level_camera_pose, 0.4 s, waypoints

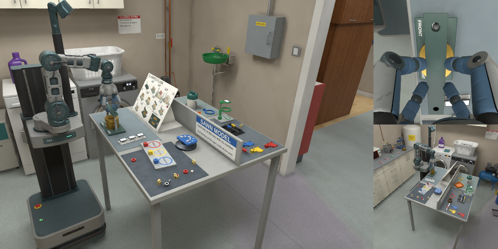R -457 641 1533, 0 100 1, 97 1 -23, 45, tips 0 -32 157, 32 0 157, 0 32 157, -31 0 157. Base. Camera 1667, 1 44 90, 100 -3 0
R386660633500600501597501477045t500500500i500500500m500500500r500500500 B500500500

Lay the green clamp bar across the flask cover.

R386662633501600500597499478030t500512496i478498490m502480491r519498492
